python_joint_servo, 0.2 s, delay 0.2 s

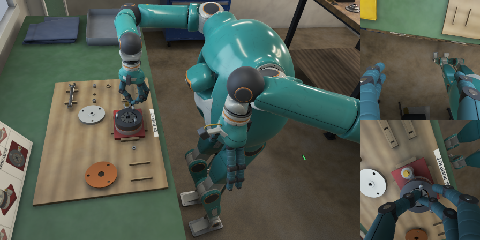R joints 91 40 -63 110 89 -99 -67, 396 -38 127, 2 -1 -100, -90 43 -2, 8, tips 0 -7 146, 12 31 147, -12 4 145. L joints 95 128 -61 134 -57 96 -59, 233 399 265, 1 0 -100, 0 -100 0, 126, tips 0 75 145, 12 -74 147, -12 -74 147. Torso joints 471. Base. Camera 498 779 822, -25 -67 -69, -96 28 7
right.servo_j([1.588, 0.703, -1.095, 1.911, 1.550, -1.720, -1.175])
right.gripper.move(0.008)
right.move_thumb(0.000, -0.007, 0.146)
right.move_index(0.012, 0.031, 0.147)
right.move_middle(-0.012, 0.004, 0.145)
left.servo_j([1.654, 2.241, -1.063, 2.331, -1.001, 1.682, -1.022])
left.gripper.move(0.126)
left.move_thumb(0.000, 0.075, 0.145)
left.move_index(0.012, -0.074, 0.147)
left.move_middle(-0.012, -0.074, 0.147)
torso.move(0.471)
base.move(0.000, 0.000, 0.000)

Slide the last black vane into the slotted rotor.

right.servo_j([1.601, 0.675, -1.105, 1.885, 1.537, -1.722, -1.479])
right.gripper.move(0.000)
right.move_thumb(0.000, -0.003, 0.144)
right.move_index(0.012, 0.031, 0.146)
right.move_middle(-0.011, -0.002, 0.142)
